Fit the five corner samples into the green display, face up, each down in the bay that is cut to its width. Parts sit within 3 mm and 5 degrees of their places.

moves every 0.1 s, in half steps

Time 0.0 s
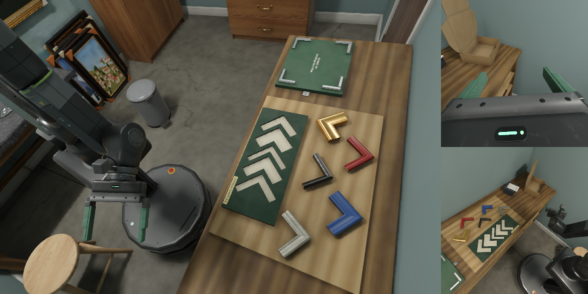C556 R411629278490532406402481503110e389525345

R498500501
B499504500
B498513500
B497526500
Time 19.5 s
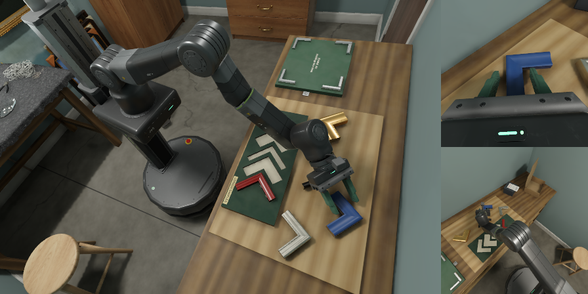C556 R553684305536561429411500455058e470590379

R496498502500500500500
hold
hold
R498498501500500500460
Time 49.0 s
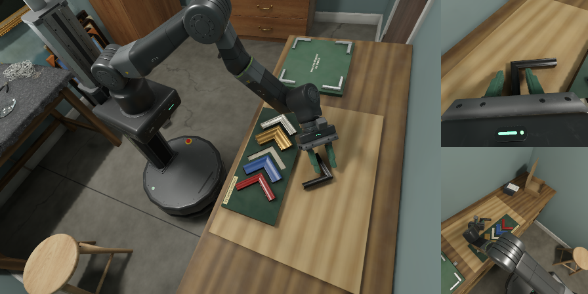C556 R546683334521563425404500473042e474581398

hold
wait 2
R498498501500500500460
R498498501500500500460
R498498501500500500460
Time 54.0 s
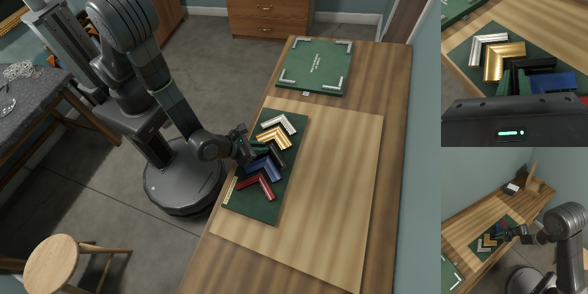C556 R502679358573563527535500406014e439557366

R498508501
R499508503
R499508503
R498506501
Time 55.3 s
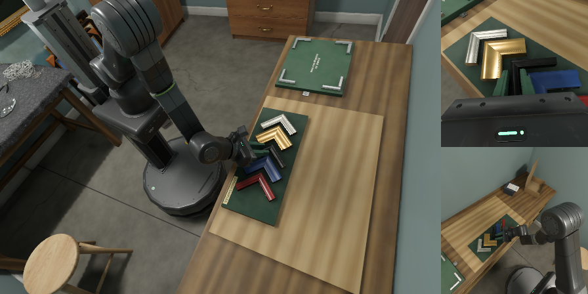C556 R502681358573563527535500406021e440559365

R499484503
R498470501
R498460501
R494454501
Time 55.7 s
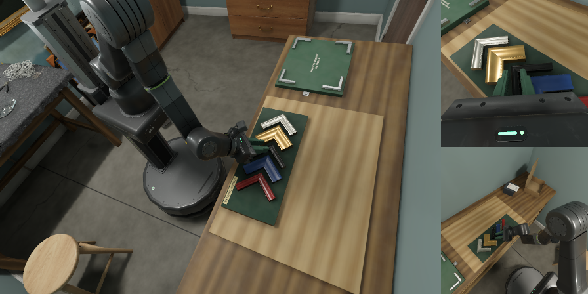C556 R502674358573563527535500406021e438554367

R491454500
R493470499
hold
hold
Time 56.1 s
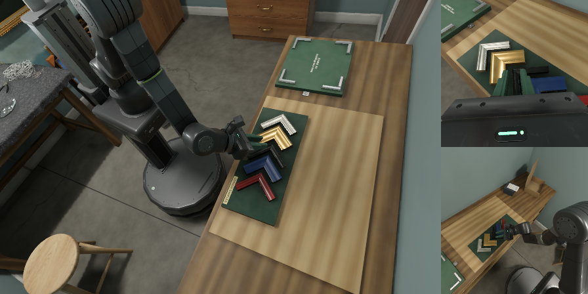C556 R501670358573563527535500406021e434550369

hold
hold
R486474497500500500540
R473448492500500500540
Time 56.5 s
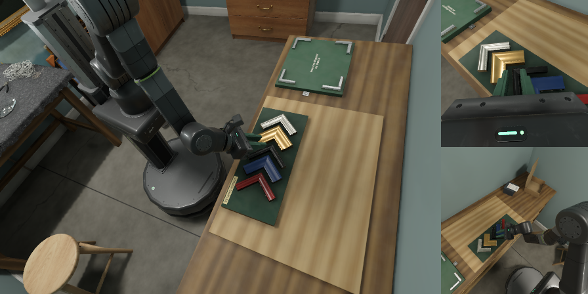C556 R499666357573563527535500406021e432548370

R459430487499500498540
R452426484500500500540
R454434485500498500540
R462450488500498500532
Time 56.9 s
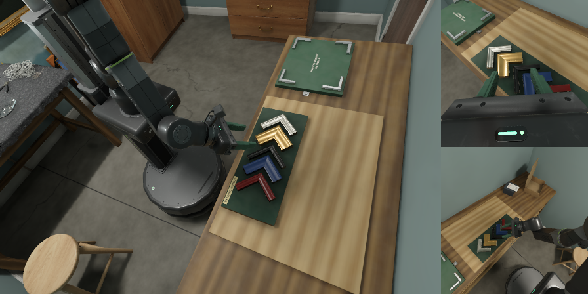C556 R489652354573563527535499406061e418538373

R478472494
hold
hold
hold
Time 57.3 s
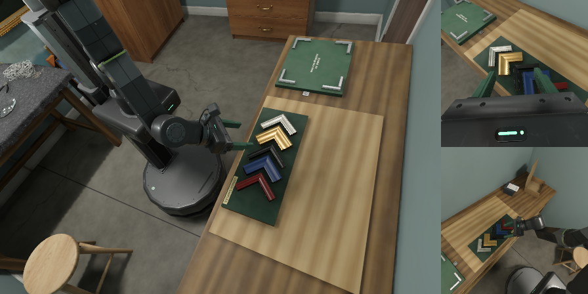C556 R488649353573563527535500406074e415536374

hold
hold
hold
hold
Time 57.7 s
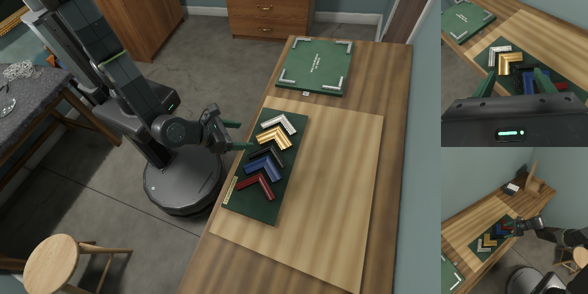C556 R488649353573563527535500406074e415536374

hold
hold
hold
hold
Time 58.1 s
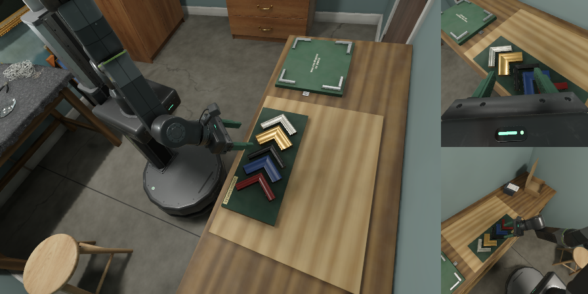C556 R488649353573563527535500406074e415536374

done
